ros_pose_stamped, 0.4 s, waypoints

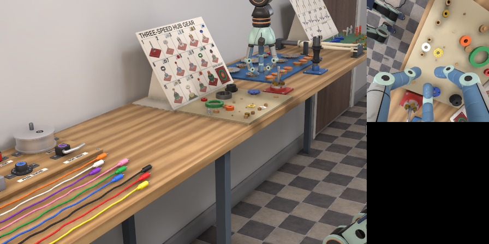R 399 133 136, 0 -1 -100, 99 12 0, 26, tips 0 -21 147, 18 10 147, -18 10 147. Base. Camera -612 1503 551, 67 -66 -33, -71 -70 -4
pose: {position: {x: 0.3986, y: 0.1328, z: 0.1359}, orientation: {x: 0.664, y: 0.748, z: -0.002, w: 0.003}}
gripper: {position: 0.0255}
thumb: {thumb_x: 0.0000, thumb_y: -0.0210, thumb_z: 0.1467}
index: {index_x: 0.0181, index_y: 0.0103, index_z: 0.1466}
middle: {middle_x: -0.0177, middle_y: 0.0102, middle_z: 0.1472}
base: {forward: 0.0000, left: 0.0000, turn_left: 0.000}

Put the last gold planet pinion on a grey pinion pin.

pose: {position: {x: 0.3696, y: 0.2449, z: 0.0583}, orientation: {x: 0.674, y: 0.738, z: 0.000, w: 0.000}}
gripper: {position: 0.0258}
thumb: {thumb_x: 0.0000, thumb_y: -0.0211, thumb_z: 0.1467}
index: {index_x: 0.0187, index_y: 0.0109, index_z: 0.1466}
middle: {middle_x: -0.0179, middle_y: 0.0102, middle_z: 0.1471}
